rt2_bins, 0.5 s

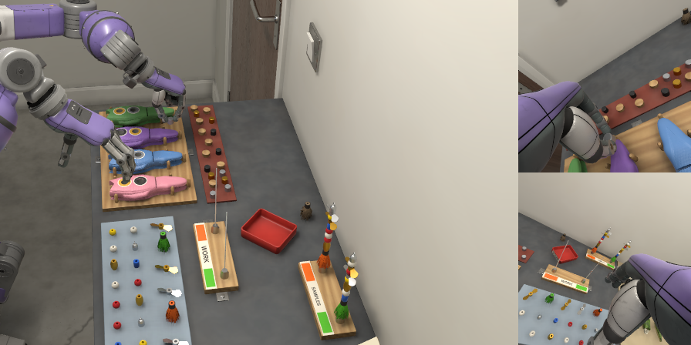R 521 -254 302, 0 0 -100, 100 0 0, 96, tips 15 -12 123, 21 106 124, 4 106 125, -13 107 122. L 573 194 90, 1 0 -100, -93 -38 -1, 3, tips 15 -33 124, 17 -58 125, 6 -44 66, -10 -41 57. Base. Camera 828 -1165 1088, -2 76 -65, 100 7 6

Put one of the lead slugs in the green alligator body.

0 128 128 128 128 128 128 0 128 128 128 128 128 128 128 128 128 128 128 128 50 183 124 128 128 151 255 128 128 128 128 128 128 128 127 127 128 127 127 128 128 128
